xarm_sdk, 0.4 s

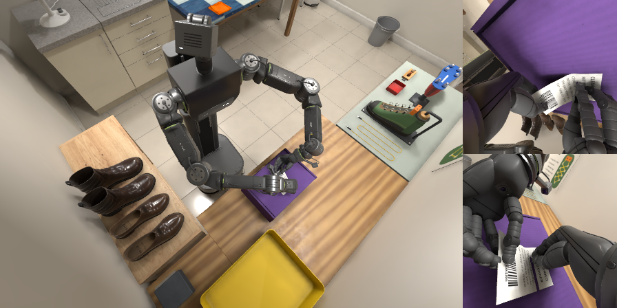R 583 109 127, -10 19 -98, 54 83 10, 0, tips 13 35 104, 18 43 106, 3 40 104, -11 41 101, -24 44 92. L 517 97 154, 24 -94 -24, 66 -3 75, 0, tips 13 -33 104, 17 -42 105, 3 -41 105, -10 -38 102, -23 -40 92. Base. Camera 671 -294 1086, -35 25 -90, 56 83 2
right.set_servo_cartesian([583.0, 109.2, 127.2, 173.9, -10.7, 148.1])
right.set_gripper_position(0)
right.move_thumb(12.6, 34.9, 104.4)
right.move_index(18.2, 42.6, 105.7)
right.move_middle(3.2, 40.1, 104.2)
right.move_ring(-10.6, 41.5, 101.4)
right.move_little(-23.6, 43.6, 91.9)
left.set_servo_cartesian([517.2, 96.9, 154.1, 107.9, 37.9, 25.4])
left.set_gripper_position(0)
left.move_thumb(12.7, -33.0, 104.0)
left.move_index(17.4, -42.0, 105.2)
left.move_middle(3.1, -41.5, 104.9)
left.move_ring(-10.0, -37.7, 101.8)
left.move_little(-22.8, -39.7, 91.8)
base.move(0.0, 0.0, 0.0)

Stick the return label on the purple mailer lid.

right.set_servo_cartesian([582.6, 109.0, 124.3, 174.1, -11.0, 148.1])
right.move_thumb(13.5, 39.5, 103.1)
right.move_index(17.7, 39.2, 104.8)
right.move_middle(3.2, 40.7, 104.5)
right.move_ring(-10.8, 42.4, 102.1)
left.set_servo_cartesian([517.3, 96.9, 154.2, 107.9, 37.9, 25.4])
left.set_gripper_position(1)
left.move_thumb(12.7, -42.4, 100.8)
left.move_index(16.8, -35.8, 102.7)
left.move_middle(3.6, -37.5, 103.2)
